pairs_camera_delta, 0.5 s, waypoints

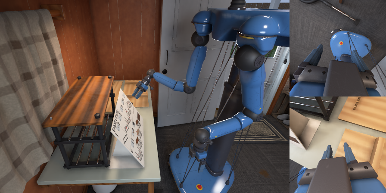R -77 -3 1335, -58 81 6, -52 -42 74, 40. L 304 398 976, 1 86 50, -29 -48 83, 94. Base. Camera 1549, -1 -86 -50

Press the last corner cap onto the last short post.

R: position x=-4 y=+4 z=+44 rotation rx=+0.2 ry=+0.2 rz=+0.1 | L: position x=+0 y=+0 z=+0 | base forward=+0 left=+0 turn_left=+0.0
